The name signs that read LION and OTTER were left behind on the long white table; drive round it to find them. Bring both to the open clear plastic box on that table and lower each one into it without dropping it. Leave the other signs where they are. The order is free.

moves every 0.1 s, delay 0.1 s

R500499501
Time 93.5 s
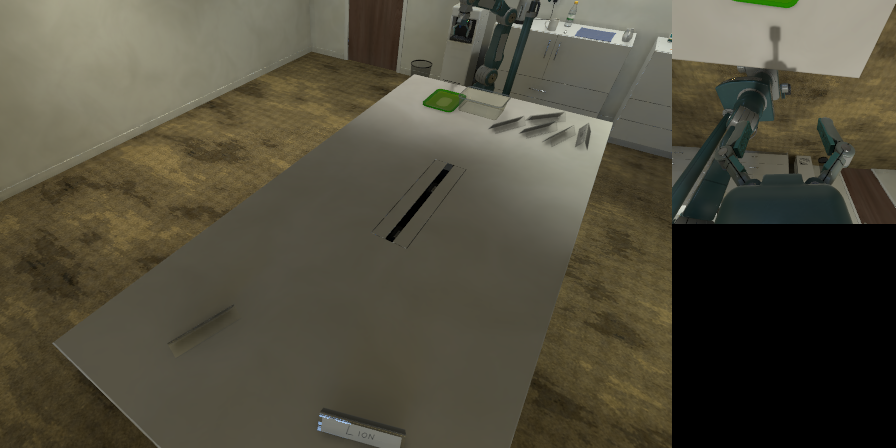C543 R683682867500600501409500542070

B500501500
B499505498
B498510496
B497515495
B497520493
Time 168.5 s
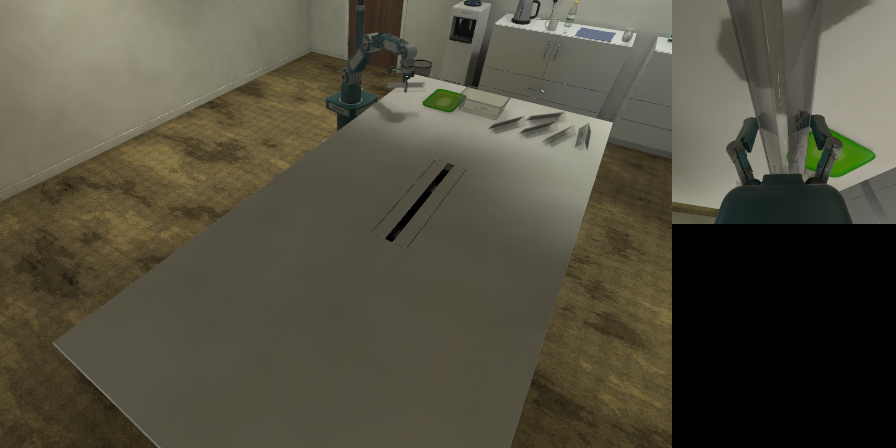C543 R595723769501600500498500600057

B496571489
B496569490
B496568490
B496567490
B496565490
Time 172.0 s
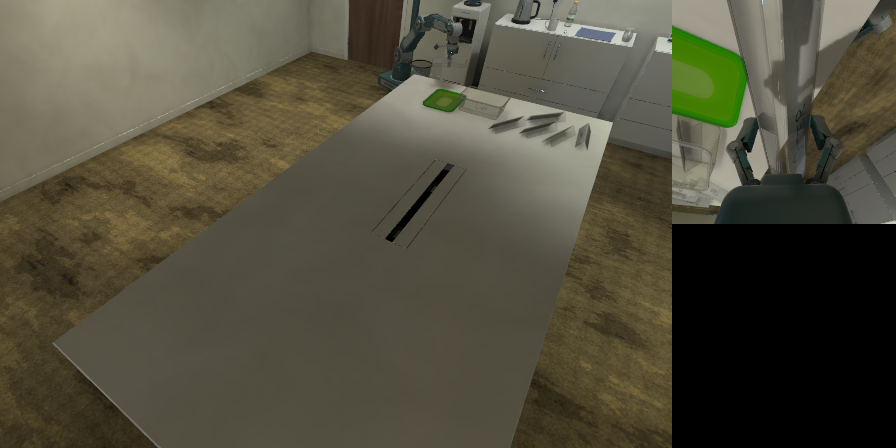C543 R672722856501600499513500599057

B522515488
B527519485
B532522483
B538524480
B543527477
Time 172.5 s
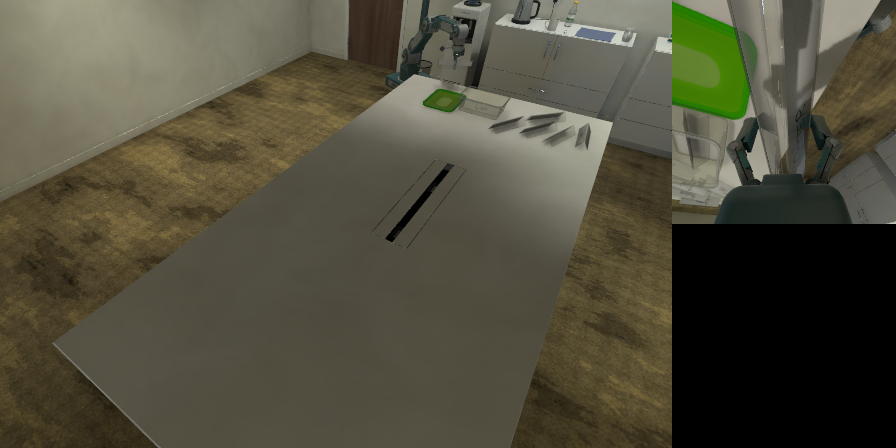C543 R680723848501600499518500598057

B546530474
B549532472
B552534471
B555536470
B558537469
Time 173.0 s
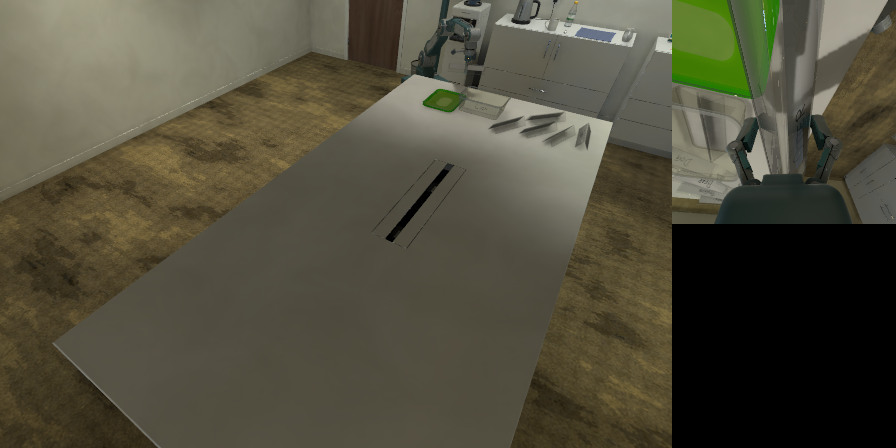C543 R694723829501600499528500596057

B560538468
B559538467
B559538467
B559538468
B557537469
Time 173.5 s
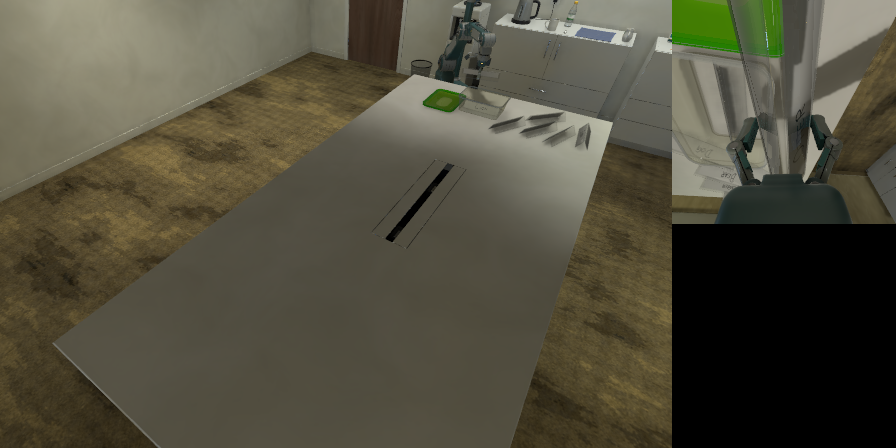C543 R707722809500600499539501592057

B555536469
B553534471
B550532473
B546530475
B541527477
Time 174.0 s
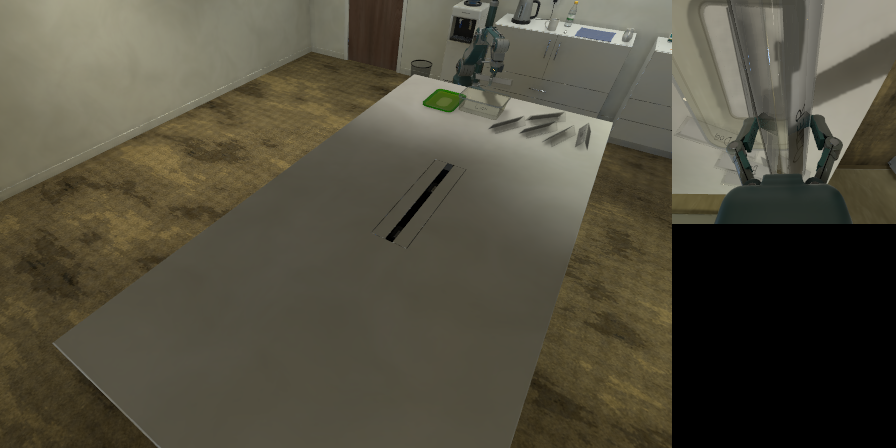C543 R719722785500600499550501587057

B537524479
B532521482
B527518485
B520514489
B514510492
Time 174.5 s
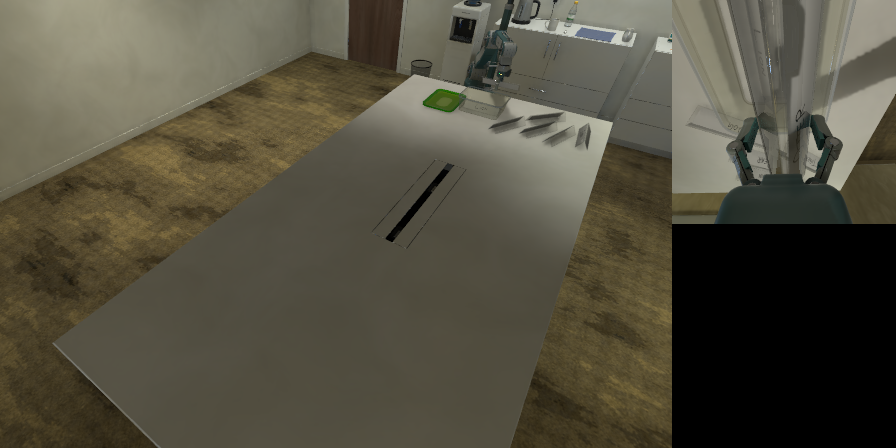C543 R723722771500600499556500583057

B509506495
hold
hold
hold
hold
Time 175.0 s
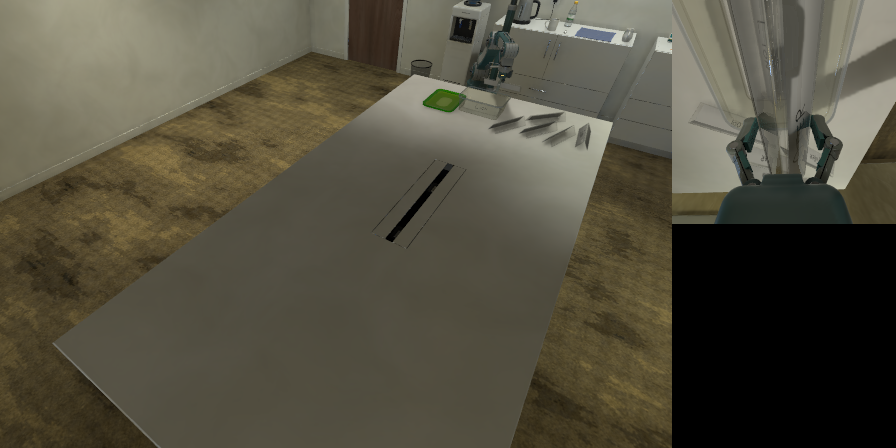C543 R724722768500600499557501582057

hold
R491502505
R481506510
R471510514
R467517515
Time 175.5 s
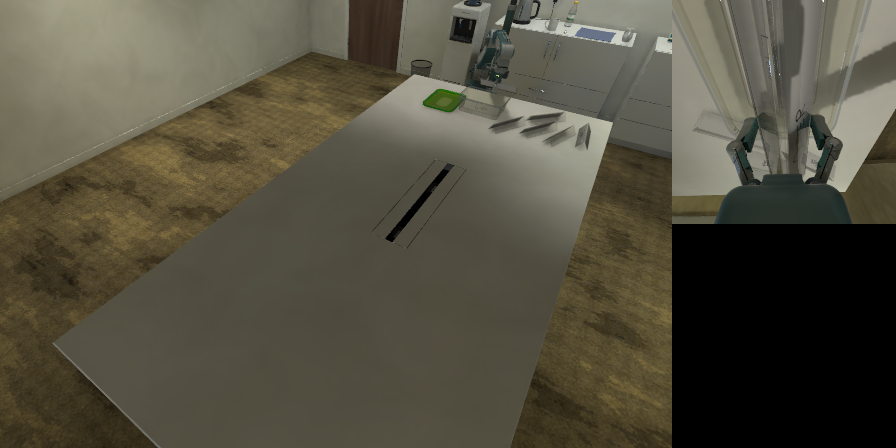C543 R720724770500600499557500582057

R474528512501500500500
R485539507
R494543504
R499540502
R500531501
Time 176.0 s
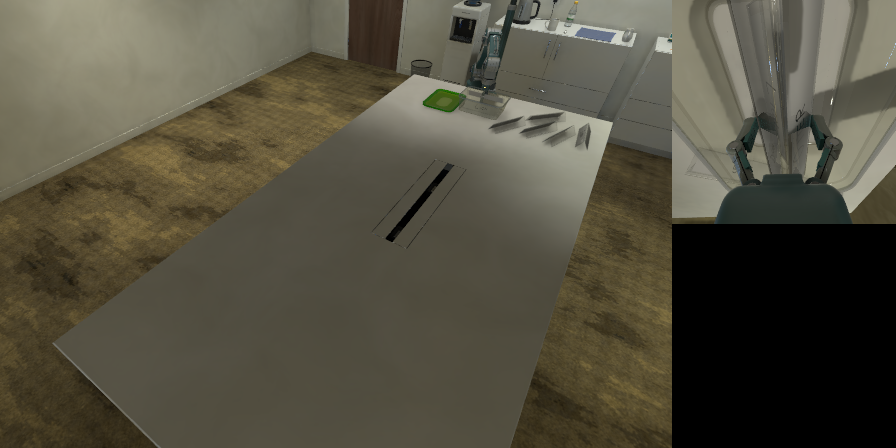C543 R709744774501600500557499582057

R500522501
R500514501
R501510501
R501505501
hold
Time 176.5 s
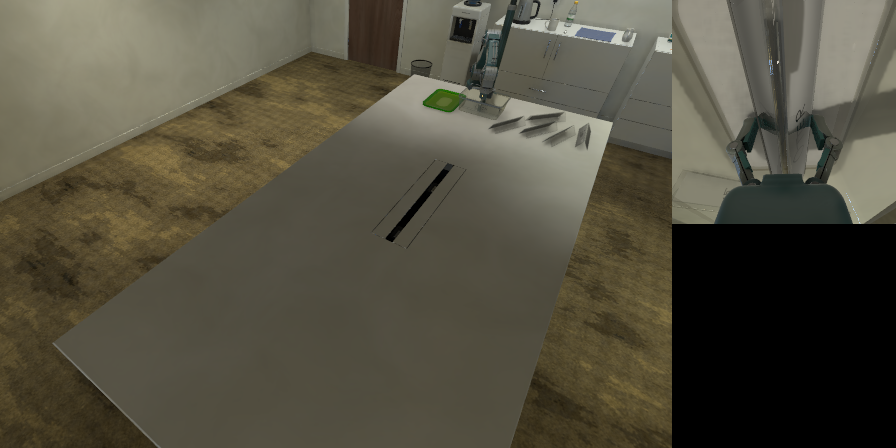C543 R709754774500600500557500582057

hold
R501502501500500500513
hold
hold
hold
R499492501
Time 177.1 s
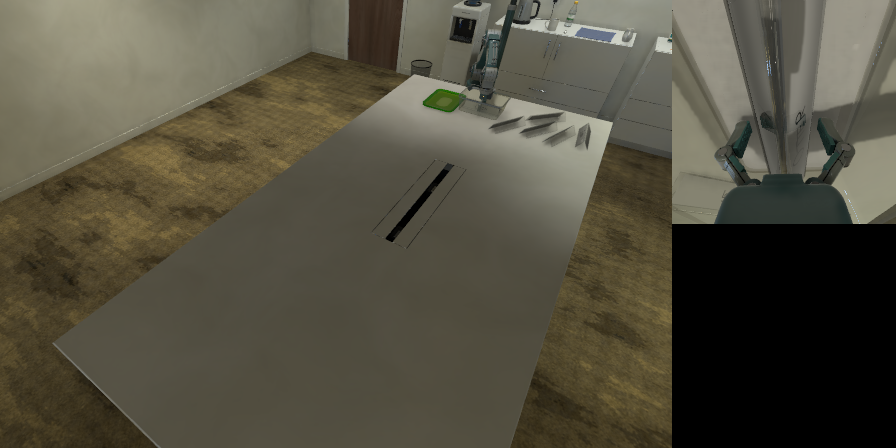C543 R709755774500600500557500582070

R499481501
R500468501
R500458501
R502453502
R504452503
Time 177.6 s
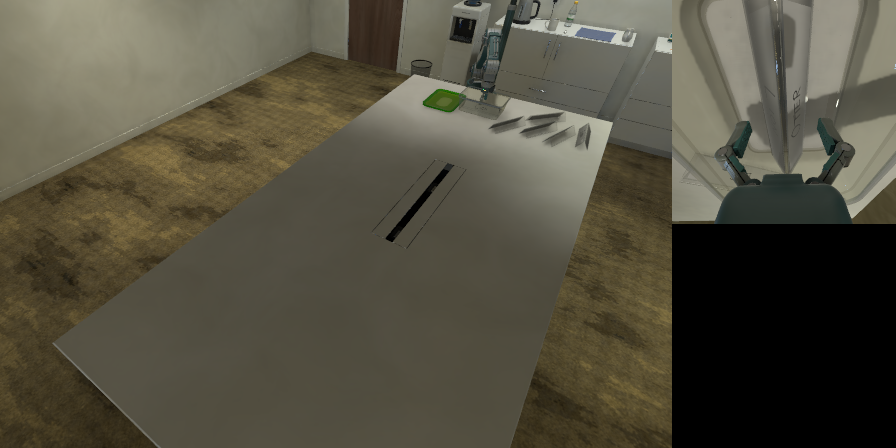C543 R709743774500600500557500582070

R509452505
R517454507
R523458510
R526463511
R525468511
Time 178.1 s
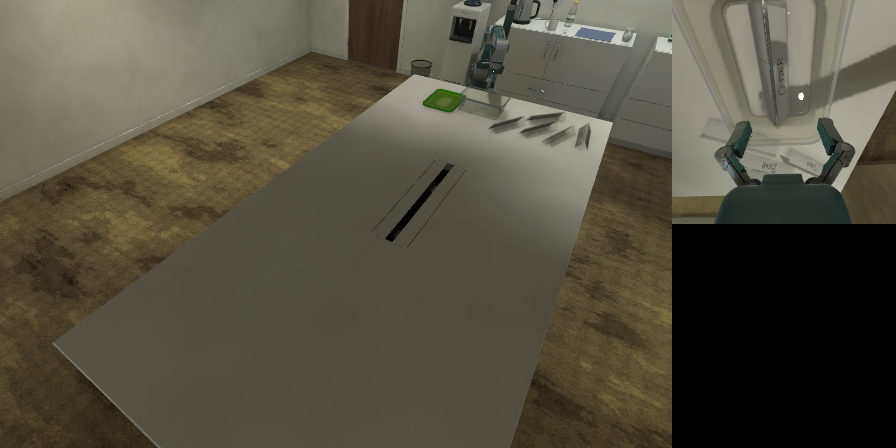C543 R716719777500600500557500582070

R520476508
R512484506
R505493503
hold
hold
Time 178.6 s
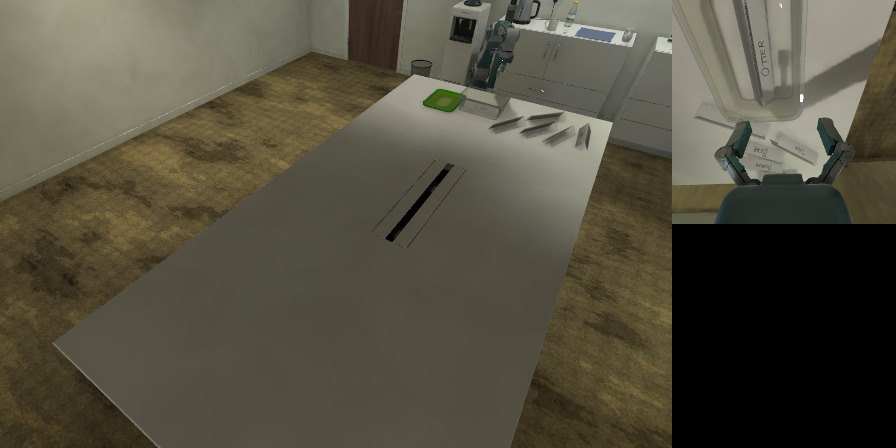C543 R725708780500600500557500582070

hold
hold
R499499501
R498499501
hold
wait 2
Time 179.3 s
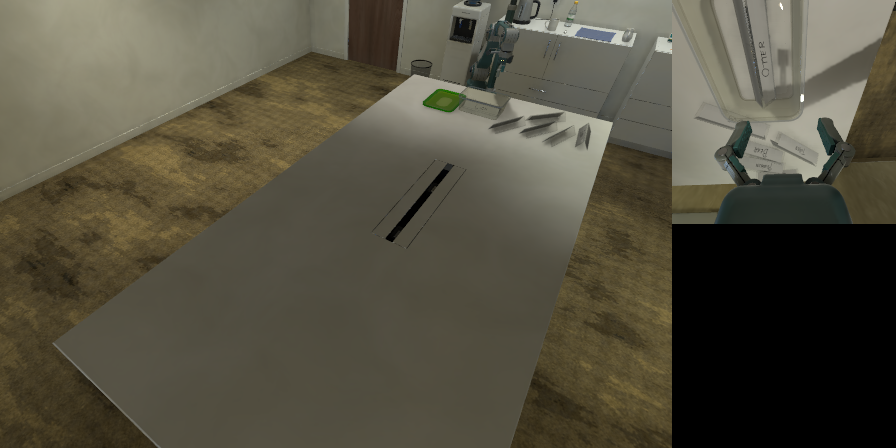C543 R724708780500600500557500582070

hold
hold
hold
hold
hold
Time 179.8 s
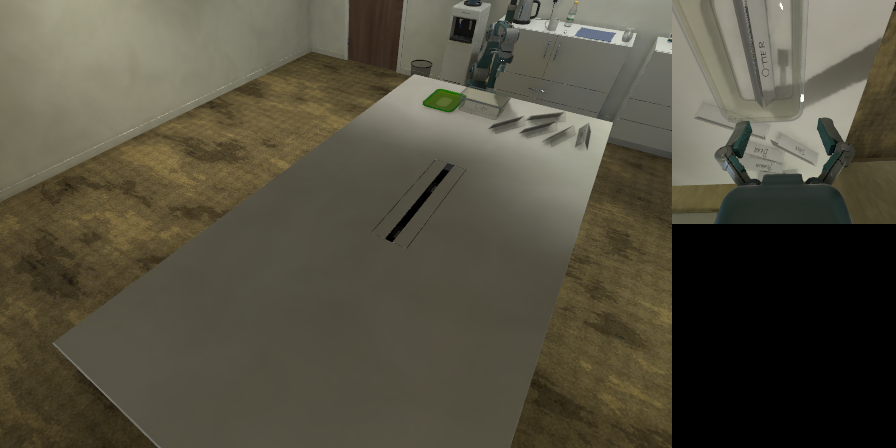C543 R724708780500600500557500582070

hold
hold
hold
hold
hold
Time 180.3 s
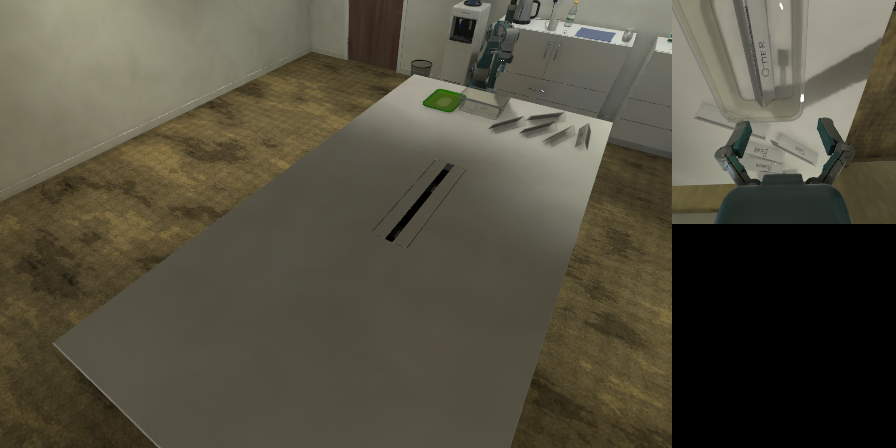C543 R724708780500600500557500582070

done
